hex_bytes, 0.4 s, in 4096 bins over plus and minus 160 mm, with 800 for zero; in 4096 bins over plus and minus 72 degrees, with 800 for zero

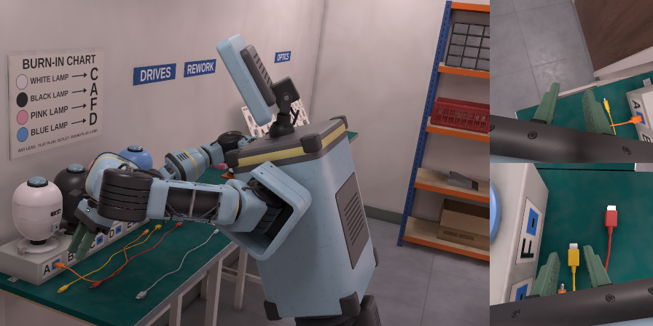R -235 773 1789, 3 87 50, 100 1 -8, 35. L -354 624 1204, -35 89 -29, -63 0 78, 34. Base. Camera 807, 3 28 96, 99 -10 0

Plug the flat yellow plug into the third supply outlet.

79A7FE8A57EB7FF821AE0800800800800800800B10800800800
